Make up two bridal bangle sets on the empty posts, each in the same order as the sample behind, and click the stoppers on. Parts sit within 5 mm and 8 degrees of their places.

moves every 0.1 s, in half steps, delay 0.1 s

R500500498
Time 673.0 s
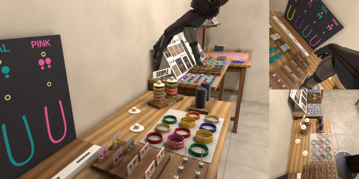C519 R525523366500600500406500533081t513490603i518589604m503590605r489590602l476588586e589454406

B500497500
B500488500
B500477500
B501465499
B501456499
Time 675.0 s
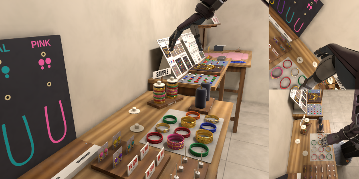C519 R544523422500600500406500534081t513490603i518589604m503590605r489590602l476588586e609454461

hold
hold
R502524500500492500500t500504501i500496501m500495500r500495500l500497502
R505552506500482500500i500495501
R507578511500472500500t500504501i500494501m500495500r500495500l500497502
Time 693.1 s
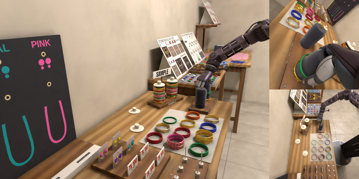C519 R598597514500600500418500443061t513503605i517577605m504576605r490570602l477570593e659515498

Rt501509500i500493501l500500499
Rt500503500i500498500m500499500l500501500
R500496498t500499500i500501500m500501500r500501500
R500492498t500497500i500503500m500503500r500504500l499505499
R500474498t500495500i500505500m500506500r500506500l500506498
R500452496t500495500i500505500m500506500r500511500l500509497
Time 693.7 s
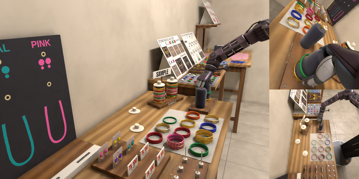C519 R598596514500600500418500443064t513501605i517579605m504577605r490571602l477571593e660515498

R497428494i500503500m500504500r500509500
R495414488l499509497
R481418468i501499500
R467434445
R450456422l500502499
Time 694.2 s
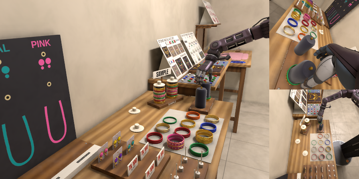C519 R596580512500600500418500443074t513496605i517583605m504582605r490582602l477581589e667512497

R445476411
R438492401
R438502401
R440512401e449498511
R443518403e441496512
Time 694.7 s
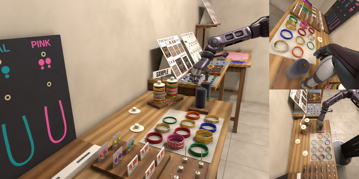C519 R583575491500600501418501443074t513496605i518582605m504582605r490582602l477583588e663511498

R443524403e429496511
R441528405
R441530405
R443534405
R445538405
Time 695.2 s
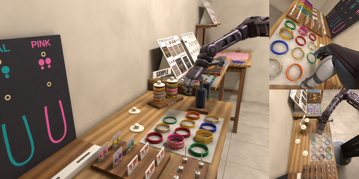C519 R569581468500600501418501443074t513496605i518582605m504582605r490582602l477583588e645511500

R445540409
R445542409
R447544409
R448546413
R450544418e424546459
